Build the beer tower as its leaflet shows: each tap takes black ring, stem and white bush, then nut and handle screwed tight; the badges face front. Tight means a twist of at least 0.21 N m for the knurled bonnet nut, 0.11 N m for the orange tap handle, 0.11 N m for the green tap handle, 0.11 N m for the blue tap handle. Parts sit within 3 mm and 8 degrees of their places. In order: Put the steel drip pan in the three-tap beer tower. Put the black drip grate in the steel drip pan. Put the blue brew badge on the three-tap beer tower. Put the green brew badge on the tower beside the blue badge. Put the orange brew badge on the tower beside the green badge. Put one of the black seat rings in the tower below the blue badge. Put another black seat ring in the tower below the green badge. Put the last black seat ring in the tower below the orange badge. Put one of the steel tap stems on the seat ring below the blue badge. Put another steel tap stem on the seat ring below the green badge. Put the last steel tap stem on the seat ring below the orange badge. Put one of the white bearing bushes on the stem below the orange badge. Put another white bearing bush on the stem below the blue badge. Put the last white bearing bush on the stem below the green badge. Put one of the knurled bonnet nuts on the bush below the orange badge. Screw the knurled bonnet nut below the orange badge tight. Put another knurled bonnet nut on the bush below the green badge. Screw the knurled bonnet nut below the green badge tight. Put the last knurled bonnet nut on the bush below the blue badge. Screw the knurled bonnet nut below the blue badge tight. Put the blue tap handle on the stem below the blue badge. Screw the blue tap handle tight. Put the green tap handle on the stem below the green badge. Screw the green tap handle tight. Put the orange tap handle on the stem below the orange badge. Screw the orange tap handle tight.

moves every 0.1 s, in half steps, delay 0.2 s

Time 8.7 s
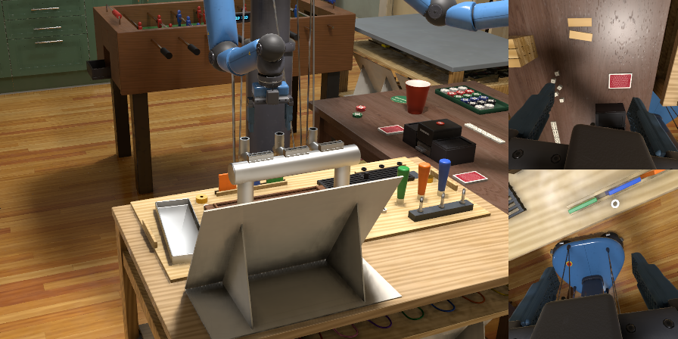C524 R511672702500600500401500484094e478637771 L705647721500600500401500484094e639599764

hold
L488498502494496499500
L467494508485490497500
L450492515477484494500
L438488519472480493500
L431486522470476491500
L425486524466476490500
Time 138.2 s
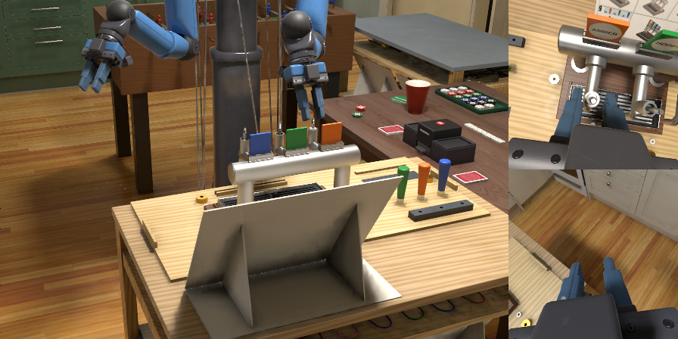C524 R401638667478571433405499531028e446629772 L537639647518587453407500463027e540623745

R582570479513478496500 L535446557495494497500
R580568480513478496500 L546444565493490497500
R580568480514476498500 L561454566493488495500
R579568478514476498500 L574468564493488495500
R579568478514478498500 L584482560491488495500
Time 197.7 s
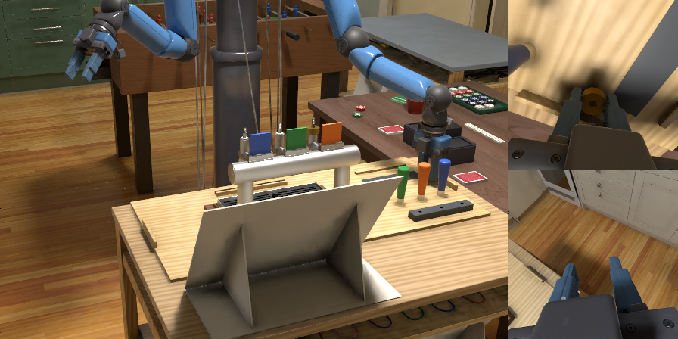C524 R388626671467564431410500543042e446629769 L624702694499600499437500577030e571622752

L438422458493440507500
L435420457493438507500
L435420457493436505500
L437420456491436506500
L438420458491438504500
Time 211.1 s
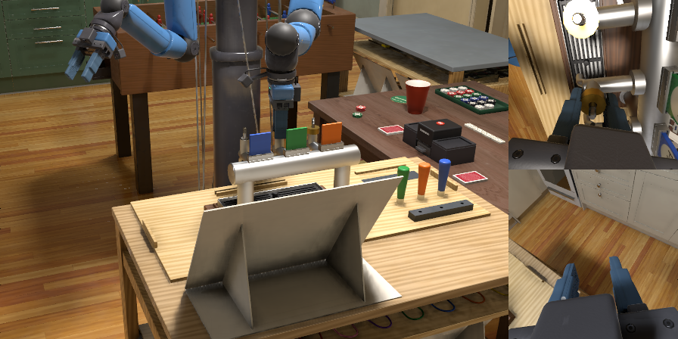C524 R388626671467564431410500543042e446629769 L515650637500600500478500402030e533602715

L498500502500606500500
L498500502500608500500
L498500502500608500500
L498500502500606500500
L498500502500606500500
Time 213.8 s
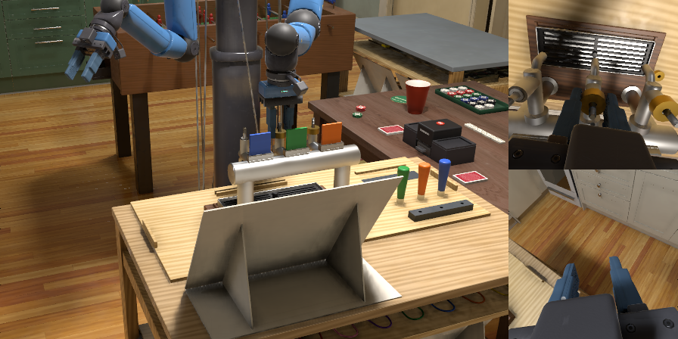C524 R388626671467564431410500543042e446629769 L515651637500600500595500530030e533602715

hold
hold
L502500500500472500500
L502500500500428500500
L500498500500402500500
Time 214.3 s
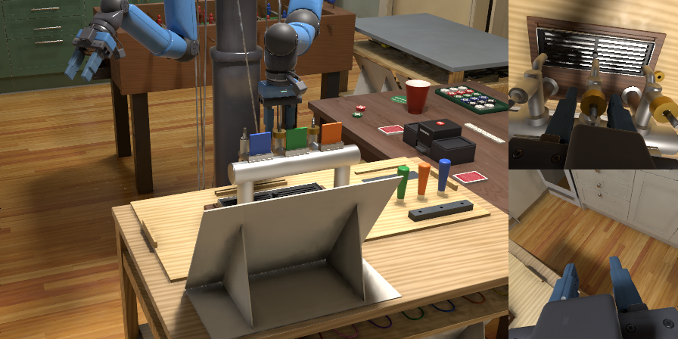C524 R387626671467564431410500543042e446629769 L515651637500600500592500538040e533602715

L500498500500396500500
L500498500500396500500
L500500500500394500500
L500500500500394500500
L500500500500396500500
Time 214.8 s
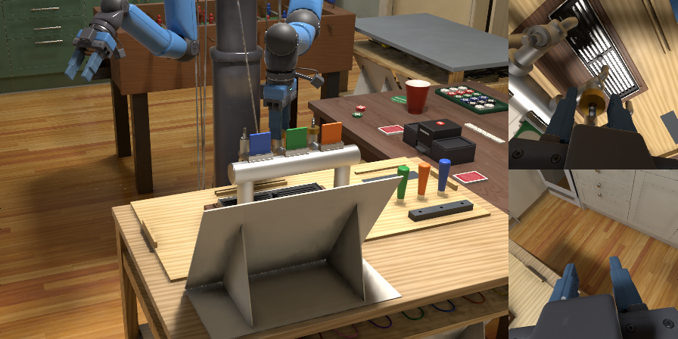C524 R388626671467564431410500543042e446629769 L515651637500600500520500598040e533602715

L500498500500396500500
L500498500500394500500
L500500500500394500500
L500500502500394500500
L500500502500394500500
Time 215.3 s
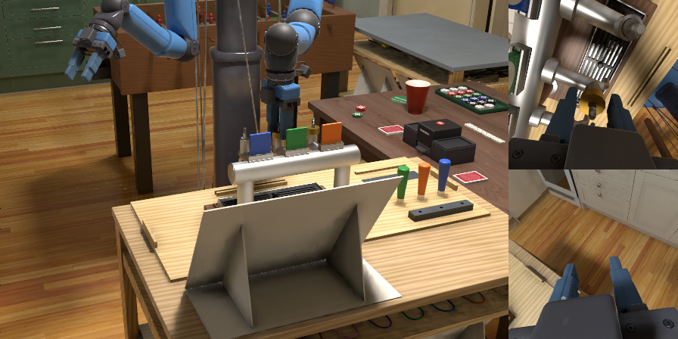C524 R388626671467564431410500543042e446629769 L515651637500600500428500570040e533602715

L500500500500396500500
L500500500500396500500
L500498500500394500500
L500498500500394500500
L500498500500394500500
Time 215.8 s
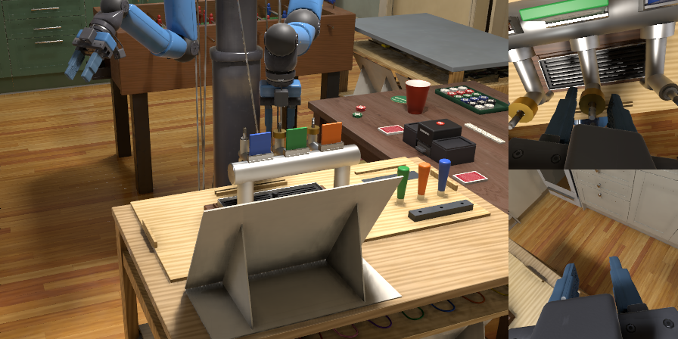C524 R388626671467564431410500543042e446629769 L515651637500600500403500476040e533602714

L500500500498394500500
L500500500498396500500
L500500502500396500500
L500500502500394500500
L500500500500394500500
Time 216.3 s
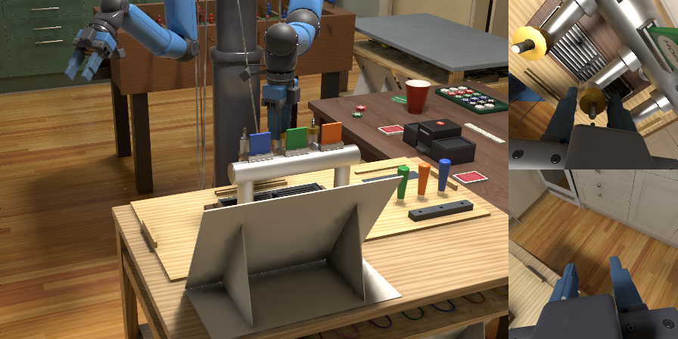C524 R388626671467564431410500543042e446629769 L515651637500600500468500405040e533602715

L500498500500394500500
L500498500500396500500
L500500500498396500500
L500500500498422500500
L500500500500466500500
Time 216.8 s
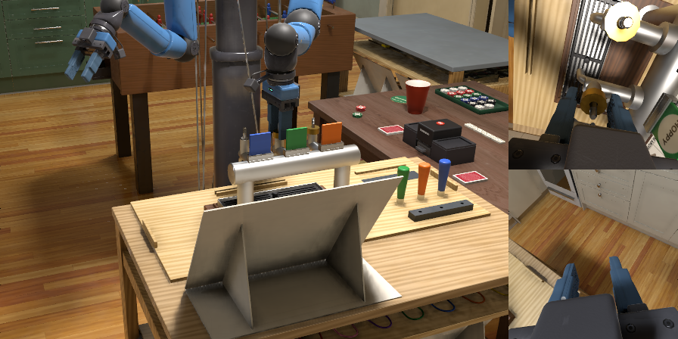C524 R388626671467564431410500543042e446629769 L515651637500600500568500427040e533602715

hold
L500498500500500500500
hold
L500500502
hold
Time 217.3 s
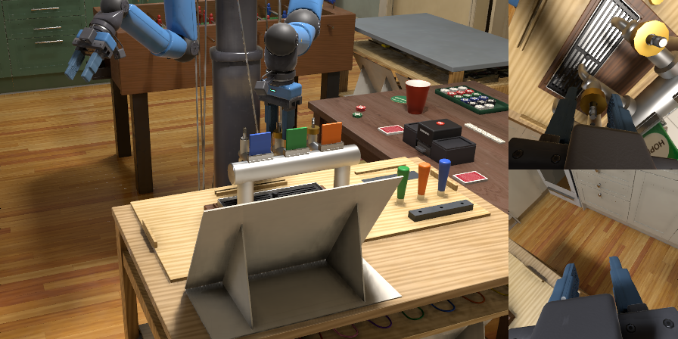C524 R388626671467564431410500543042e446629769 L515651637500600500574500433040e533602715

L500500500500500500460
hold
hold
hold
L498498502500510500500
L498498502500550500500
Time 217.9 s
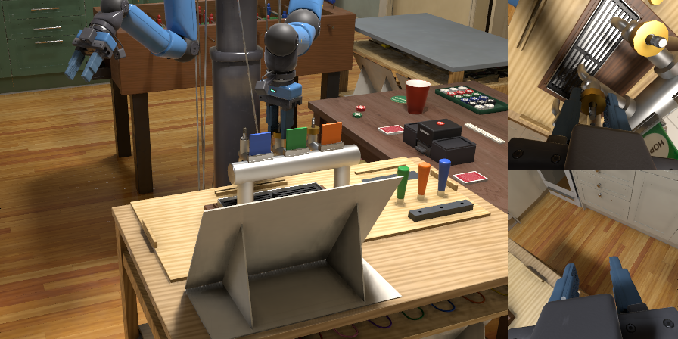C524 R388626671467564431410500543042e446629769 L515651637500600500574500433031e533602715

L498500502500588500500
L498500502500602500500
L498500502500604500500
L498500502500606500500
L498498502500606500500
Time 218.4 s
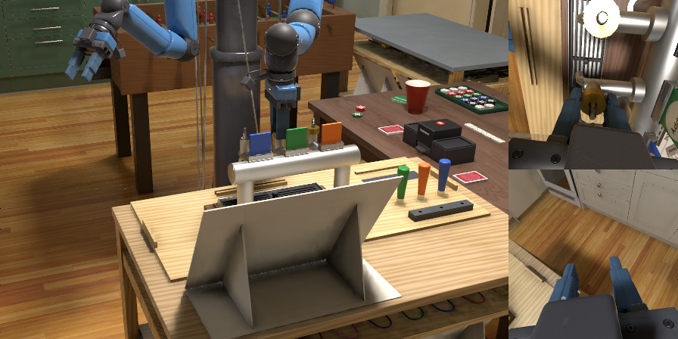C524 R388626671467564431410500543042e446629769 L515651637500600500508500400031e533602715

L498498502500606500500
L498500500500606500500
L498500500500606500500
L498500500500606500500
L498500500500604500500
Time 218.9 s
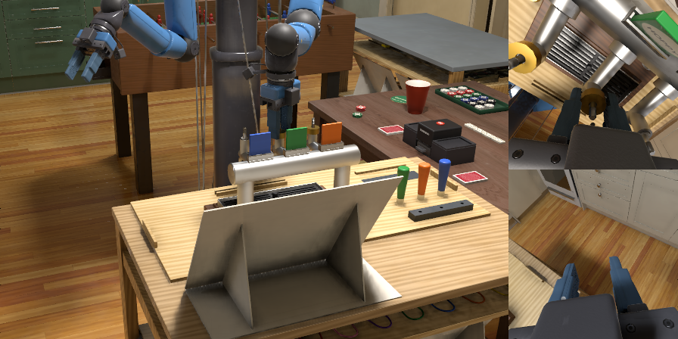C524 R388626671467564431410500543042e446629769 L515651637500600500420500440031e533602715

L498500500500606500500
L498500500500606500500
L498500500500606500500
L498500500500606500500
L498498500500606500500
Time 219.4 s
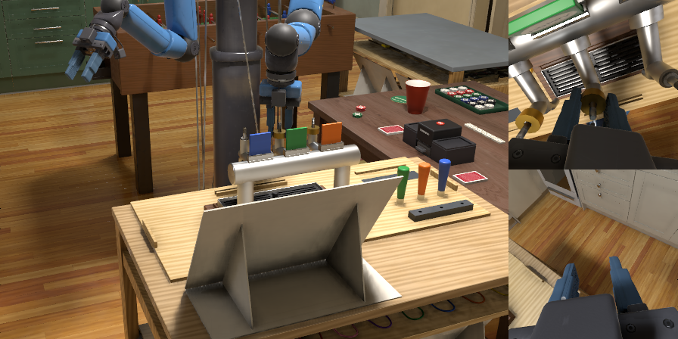C524 R388626671467564431410500543042e446629769 L516651637500600500407500536031e533602715

L498498500500606500500
L498500500500606500500
L498500500500606500500
L498500500500604500500
L498500500500604500500
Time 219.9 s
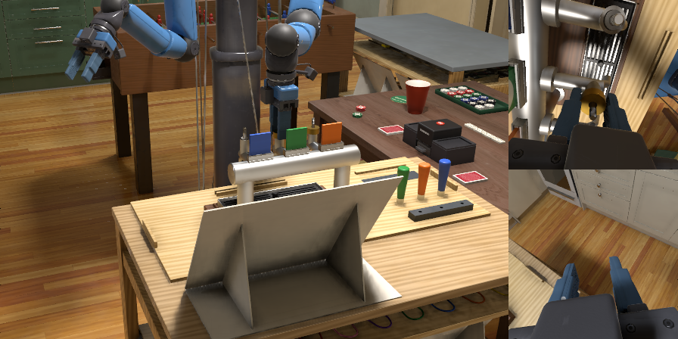C524 R388626671467564431410500543042e446629769 L516651637500600500481500598031e533602714

L498500500500606500500
L498500500500606500500
L498500502500606500500
L498500502500606500500
L498498502500596500500
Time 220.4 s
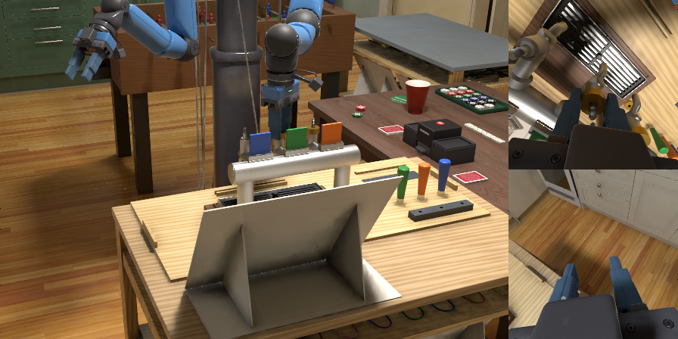C524 R388626671467564431410500543042e446629769 L516651637500600500579500561031e533602714

L498498502500556500500
L498498502500518500500
hold
hold
L498498502500500500510
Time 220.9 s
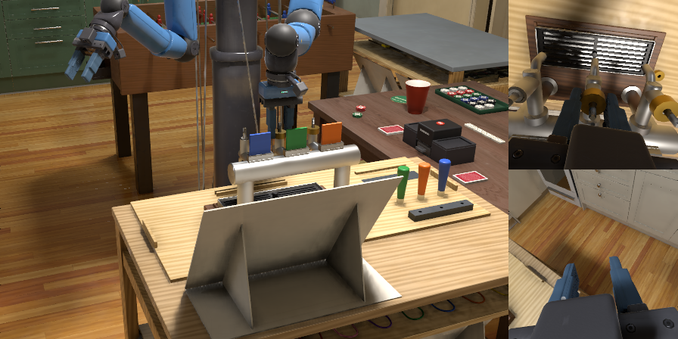C524 R388626671467564431410500543042e446629769 L516651637500600500596500530031e533602715

L498498502500500500509
hold
hold
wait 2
L500500500500488500500
L500500500500452500500
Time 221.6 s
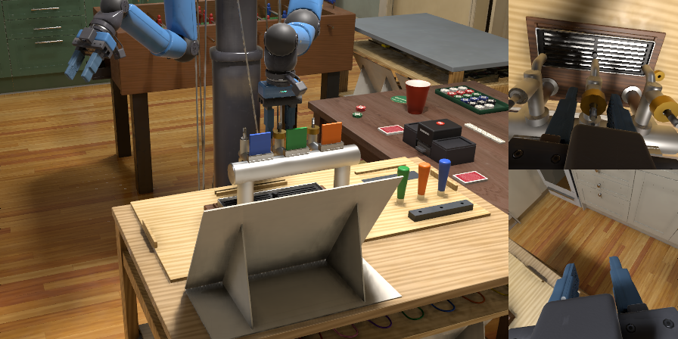C524 R387626671467564431410500543042e446629769 L515651637500600500596500530040e533602715

L500500500500416500500
L500500500500400500500
L500500500500396500500
L500498500500396500500
L500498500500398500500
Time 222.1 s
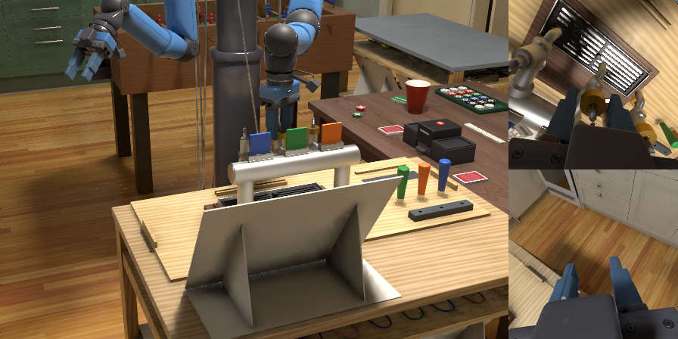C524 R388626671467564431410500543042e446629769 L515651637500600500550500586040e532602715

L502500500500398500500
L502500500500398500500
L500500502500396500500
L500498502500396500500
L500498500500398500500
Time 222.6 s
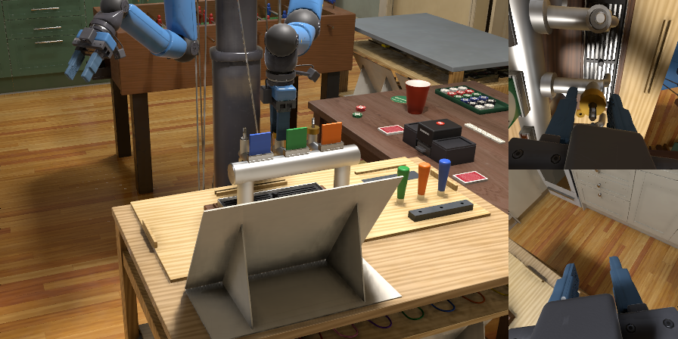C524 R388626671467564431410500543042e446629769 L515651637500600500447500585040e533602715

L500500500500398500500
L500500500500398500500
L500500500500398500500
L500500500500396500500
L500500500500396500500
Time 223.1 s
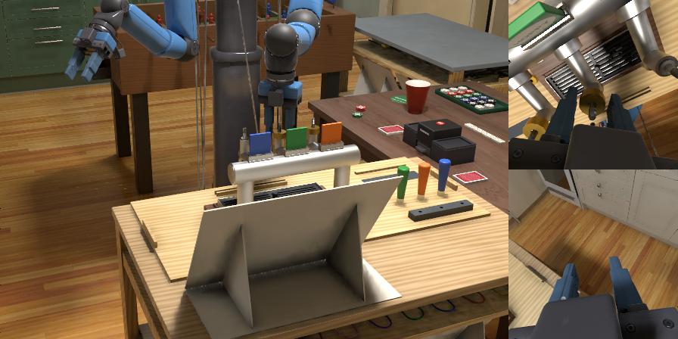C524 R388626671467564431410500543042e446629769 L515651637500600500401500514040e533602715

L500498500500398500500
L500498502500398500500
L500500502500398500500
L500500500500398500500
L500500500500396500500
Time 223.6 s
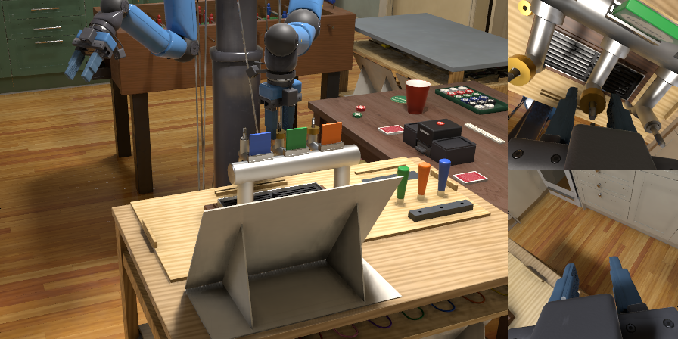C524 R388626671467564431410500543042e446629769 L515651637500600500434500425040e533602715

L500498500500396500500
L500500500500398500500
L500500500498408500500
L500498500498446500500
L500498502500482500500
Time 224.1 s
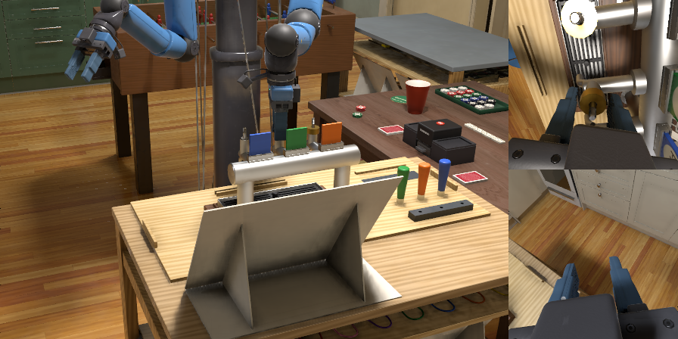C524 R388626671467564431410500543042e446629769 L515651637500600500523500403040e533602715

hold
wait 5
L500500502500500500460
hold
hold
hold
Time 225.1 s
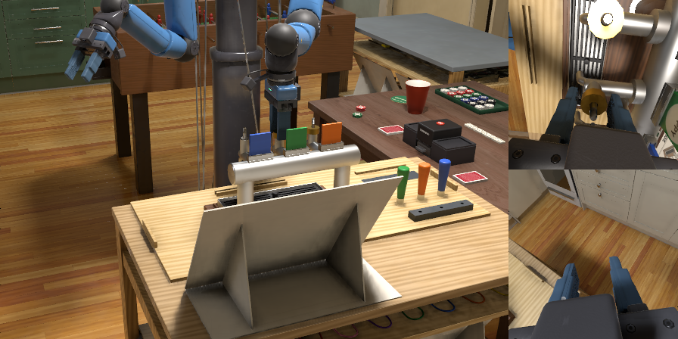C524 R388626671467564431410500543042e446629769 L515651637500600500530500405040e533602715

hold
hold
L498498502500510500500
L498498502500548500500
L498498502500584500500
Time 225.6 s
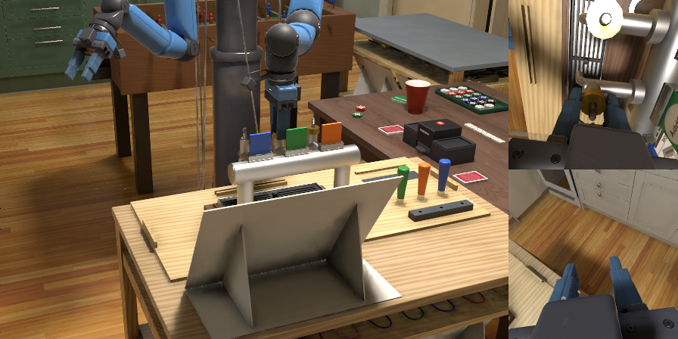C524 R388626671467564431410500543042e446629769 L516651637500600500528500404031e533602715

L498498502500600500500
L498498502500602500500
L498498502500602500500
L498498502500602500500
L498498502500602500500
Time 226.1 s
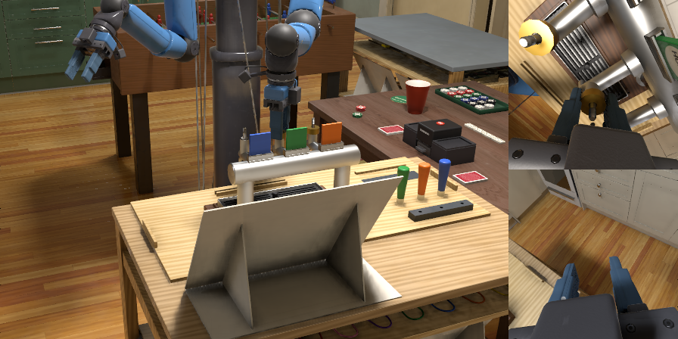C524 R388626671467564431410500543042e446629769 L516651637500600500443500418031e533602715

L498498502500604500500
L498498502500602500500
L498498502500602500500
L498498502500602500500
L498498502500602500500
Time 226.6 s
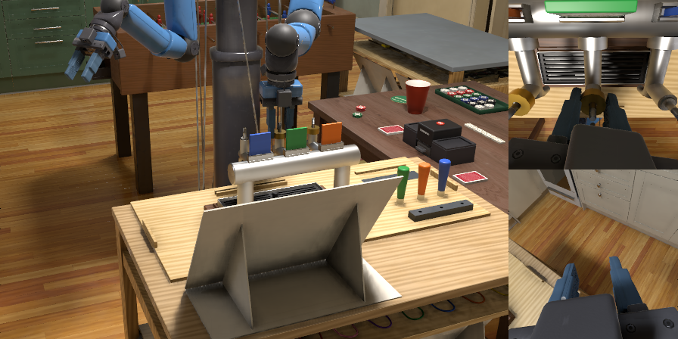C524 R388626671467564431410500543042e446629769 L515651637500600500400500501031e533602715

L498498502500604500500
L498498502500604500500
L498498502500602500500
L498498502500602500500
L498498502500602500500
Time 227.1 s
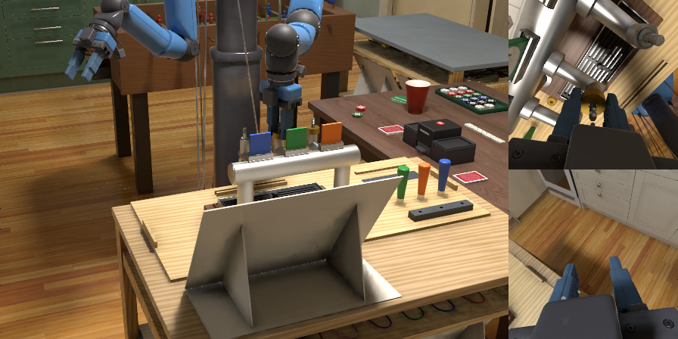C524 R388626671467564431410500543042e446629769 L515651637500600500444500583031e533602715

L498498502500602500500
L498498502500602500500
L498498502500596500500
L498498502500574500500
L498498502500550500500
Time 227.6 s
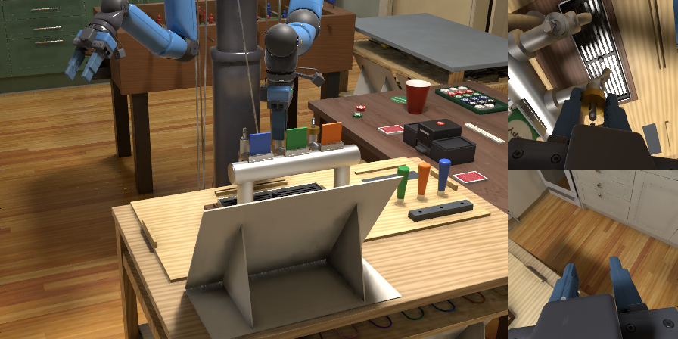C524 R388626671467564431410500543042e446629769 L515651637500600500534500594031e533602715

L498498502500540500500
L498498502500540500500
L500498502500540500500
L500498502500536500500
L500500500500522500500
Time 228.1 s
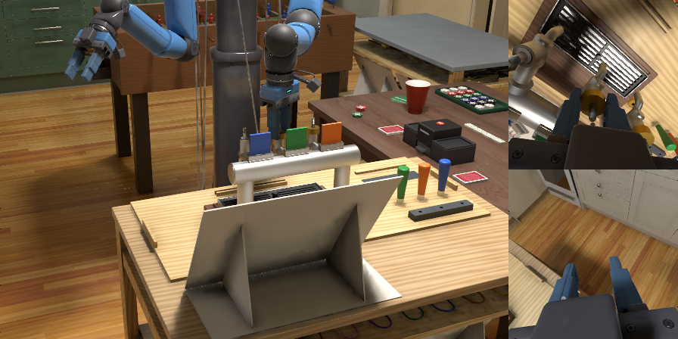C524 R387626671467564431410500543042e446629769 L515651637500600500568500573031e533602715

hold
hold
L500500500500502500513
hold
hold
hold
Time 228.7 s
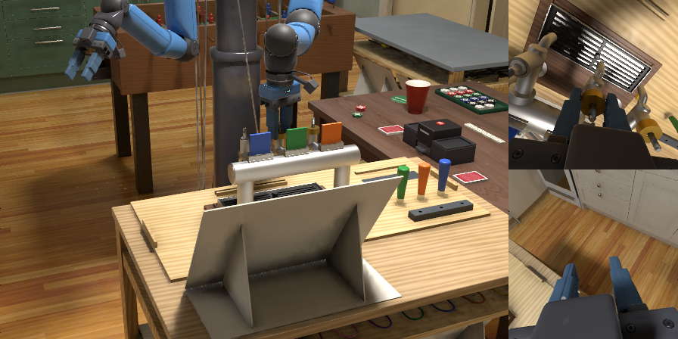C524 R388626671467564431410500543042e446629769 L515651637500600500575500567031e533602715

hold
hold
hold
L507494495
L517488483
L525482471
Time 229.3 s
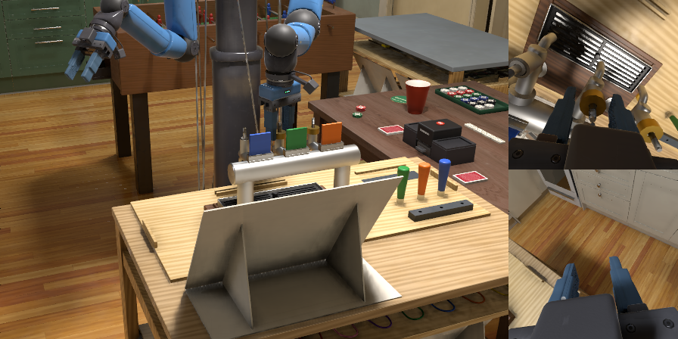C524 R388626671467564431410500543042e446629769 L515651637500600500575500566044e533601714

L531478466
L540478475498500500500
L551480491494500501500
L564480507492498501500
L580478518492492499500
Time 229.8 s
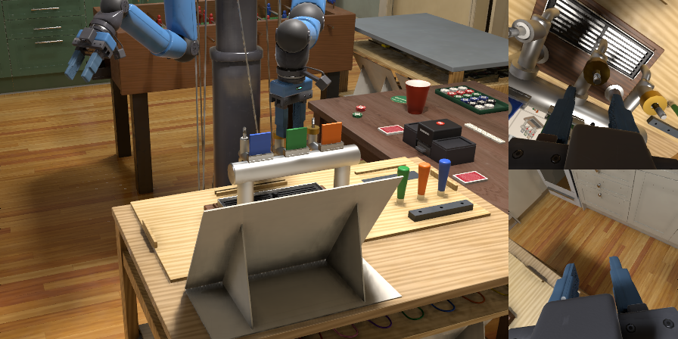C524 R388626671467564431410500543042e446629769 L524646630500600499575500566044e537598710

L584484536492480501500
L577494555494468501500
L567504569498458502500
L558512575500450502500
L549526569500444502500
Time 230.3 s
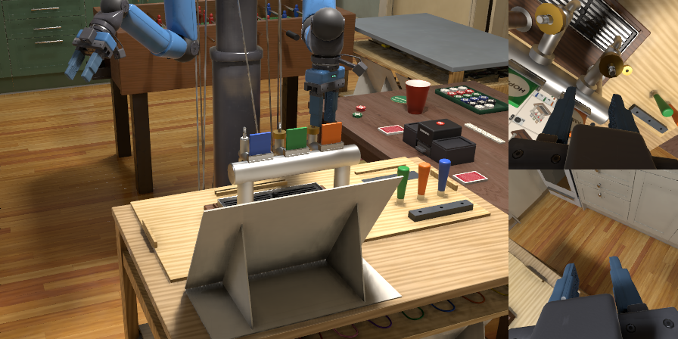C524 R388626671467564431410500543042e446629769 L545642640500600492562506579044e547610722

L542540555502440502500
L539556536504438501500
L533568516504438501500
L526578499504440501500
L522586488504440501500
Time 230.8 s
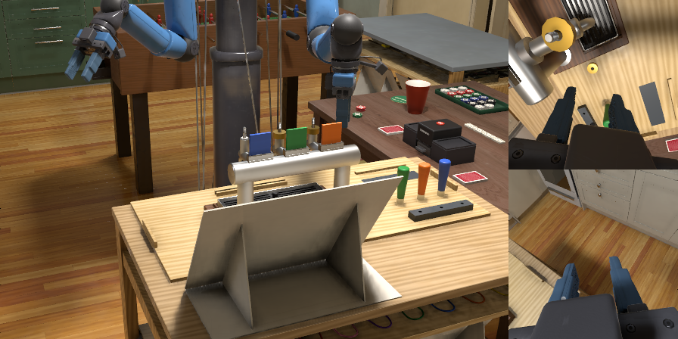C524 R388626671467564431410500543042e446629769 L558653654502600494511506599044e551618734

L521590480505440503500
L518592476505440503500
L515580479503448504500
L511562484500458502500
L508538488500474502500
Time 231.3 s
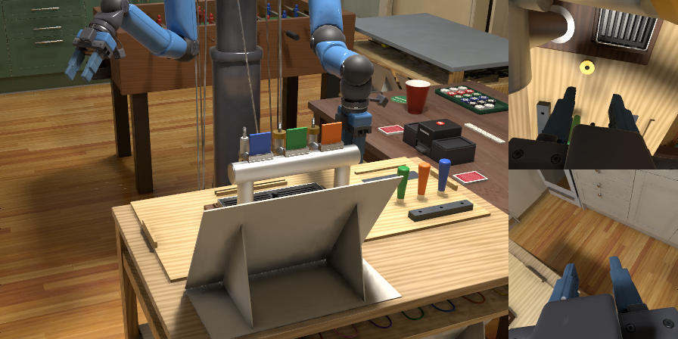C524 R388626671467564431410500543042e446629769 L563677650501600500455501589044e553614729

L503512495500490500500
L500500500
L498498500498500500500
hold
hold
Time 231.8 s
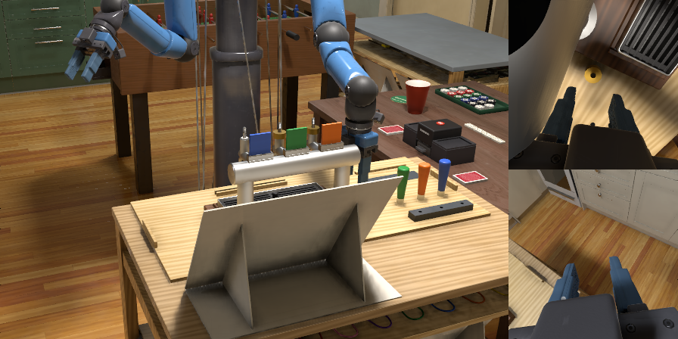C524 R388626671467564431410500543042e446629769 L565684648500600500441500581044e554613726

R500506500 L500506500
R500520500e500518498 L500520500e500518498
R500536500e498538498 L500534500e500536500
R500544500e500544498 L500544500e500544500
R500542500e500542500 L500544500e500540498
